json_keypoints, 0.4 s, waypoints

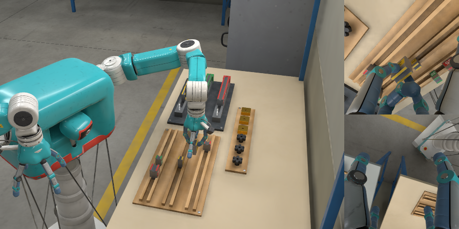R 375 -294 1145, 0 0 -100, 0 100 0, 126, tips 0 -73 123, 72 0 123, 0 72 123, -72 0 123. L 487 247 990, 1 0 -100, 44 -90 1, 72, tips 0 102 102, 13 0 125, 0 17 79, -14 0 126. Base. Camera 1140 -657 1871, -53 63 -56, 77 64 0
{"right": {"points": [375.5, -293.3, 1264.6, 375.4, -366.9, 1144.9, 375.4, -220.8, 1144.3], "thumb": [0.0, -72.6, 123.2], "index": [72.4, 0.0, 123.3], "middle": [0.0, 72.4, 123.3], "ring": [-72.4, 0.0, 123.3]}, "left": {"points": [486.0, 247.9, 1110.5, 507.3, 206.2, 990.8, 467.2, 288.7, 990.1], "thumb": [0.0, 102.2, 102.2], "index": [13.2, 0.0, 125.0], "middle": [0.0, 17.1, 79.1], "ring": [-13.8, 0.0, 125.8]}, "base": [0.0, 0.0, 0.000]}

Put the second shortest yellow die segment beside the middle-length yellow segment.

{"right": {"points": [375.2, -293.9, 1264.6, 375.1, -367.0, 1144.6, 375.1, -220.9, 1144.6]}, "left": {"points": [416.0, 317.7, 1110.2, 436.5, 276.4, 990.5, 396.7, 358.2, 990.0], "thumb": [0.0, 102.5, 101.8], "index": [1.7, 0.0, 119.7], "middle": [0.0, 16.8, 78.7], "ring": [-3.1, 0.0, 121.1]}, "base": [0.2, 0.1, -0.001]}
